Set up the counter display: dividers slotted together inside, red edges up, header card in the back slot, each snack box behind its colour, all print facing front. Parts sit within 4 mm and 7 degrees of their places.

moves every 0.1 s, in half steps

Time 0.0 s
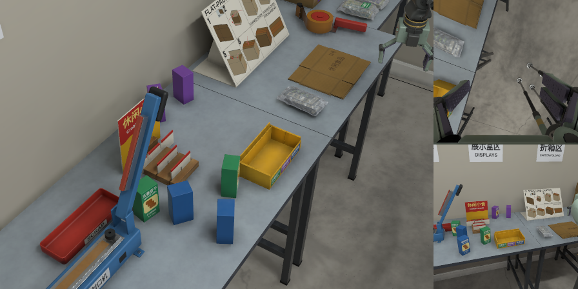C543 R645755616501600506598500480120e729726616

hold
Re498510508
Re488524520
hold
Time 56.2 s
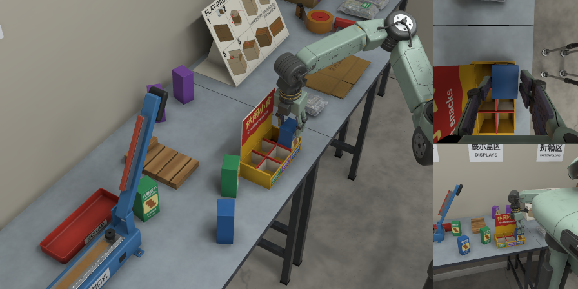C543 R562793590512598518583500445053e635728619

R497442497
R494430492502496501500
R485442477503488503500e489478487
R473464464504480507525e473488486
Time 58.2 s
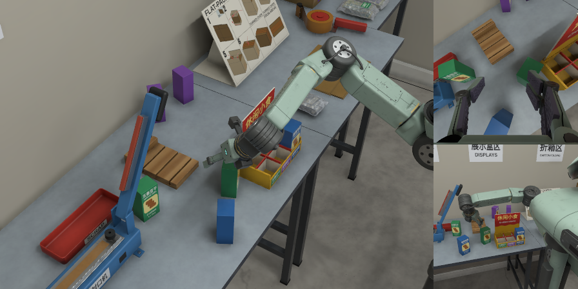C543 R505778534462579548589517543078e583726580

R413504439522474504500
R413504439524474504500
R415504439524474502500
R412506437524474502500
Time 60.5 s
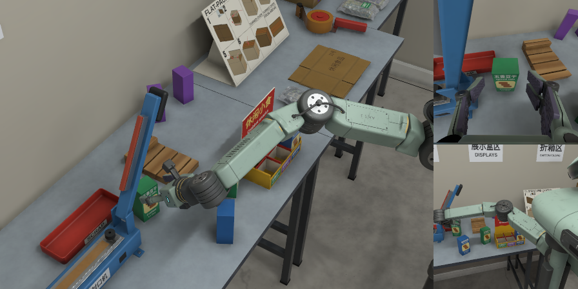C543 R464790519445562556571500570078e566742545

R469534531
R472532528
R474528526
R480522519
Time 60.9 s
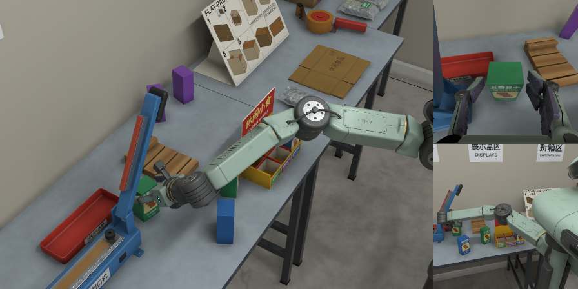C543 R457798527445562556571500570078e564748544

R486514513
hold
hold
R500500500500500500479
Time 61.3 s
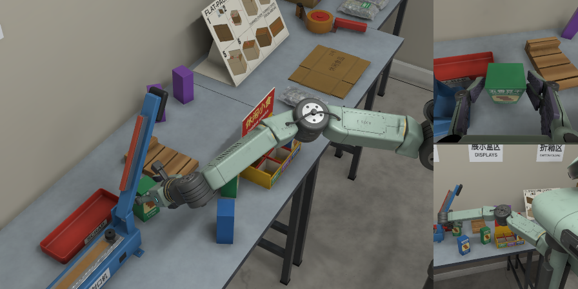C543 R456799528444561556571500571078e564749544

hold
R500500500
hold
hold
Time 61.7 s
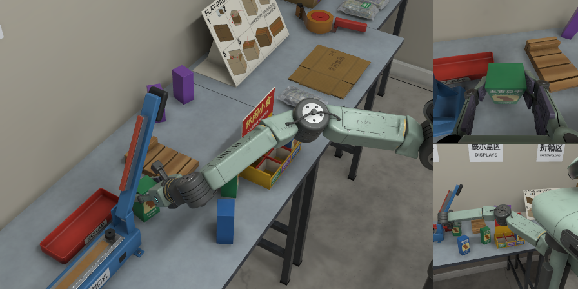C543 R456799528445562556571500571059e564749544

hold
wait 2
R508492492
R517480482
R532462467
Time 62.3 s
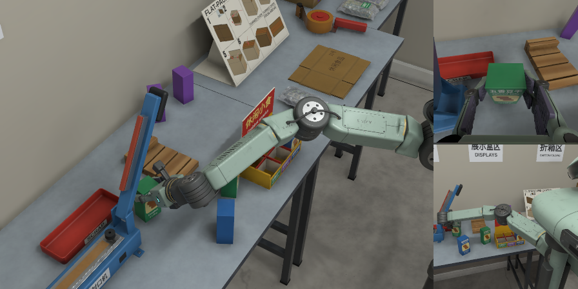C543 R458797526445562556571500571059e564748544

R546448459
R558442464
R565444481500498500500
R574450510
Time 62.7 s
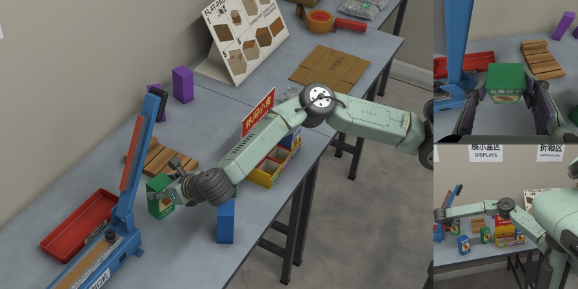C543 R468787519444561556570500571059e567738549

R583452531501498498500e529462583
R586450542501496498500e535468592
R585452544500496500500e537482593
R586452542500496500500e543478584
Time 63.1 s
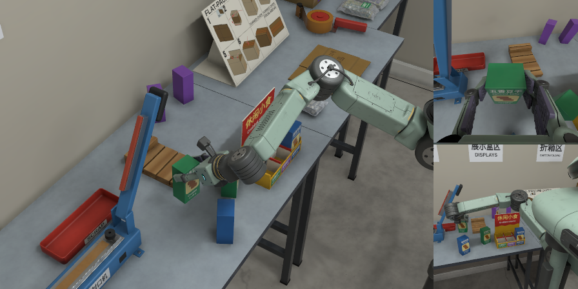C543 R485777525442561554568500573059e575730568

R588452543499496498500e550468576
R587450545501496498500e554466569
R586452542501496498500e548492569
R588454543501496498500e549498569
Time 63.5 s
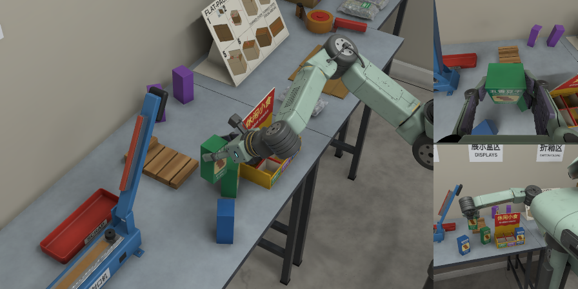C543 R507765535440562551564500576059e586726584

R585454546e555488563
R582460547500496500500
R574472549500496500500
R563492557502496499500
